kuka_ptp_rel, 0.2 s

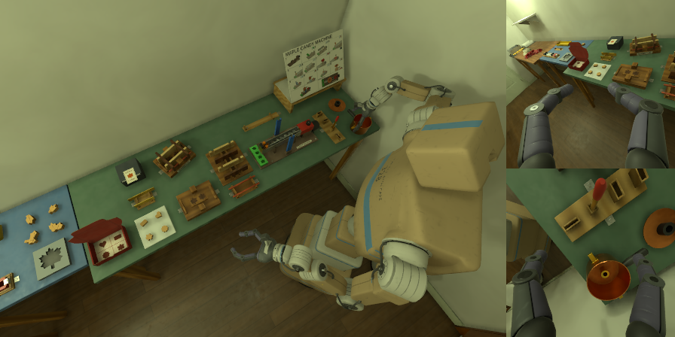R joints -50 58 39 93 -63 -15 137, 183 -604 132, 23 0 -97, 29 -96 7, 126, tips 0 -73 146, 0 73 147. L joints -2 10 5 132 -4 -62 86, 481 338 364, 92 10 -37, -1 -96 -28, 51, tips 0 34 145, 0 -33 146. Torso joints 745. Base. Camera 372 470 1303, 17 -41 -89, -92 -40 1

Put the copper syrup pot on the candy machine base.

R: PTP_REL {A1 2.49, A2 5.20, A3 -6.43, A4 -11.86, A5 -0.04, A6 4.72, A7 -7.28}
L: PTP_REL {A1 -0.01, A2 0.04, A3 0.04, A4 -0.03, A5 -0.10, A6 0.04, A7 0.12}
L: GRIP(51.1)
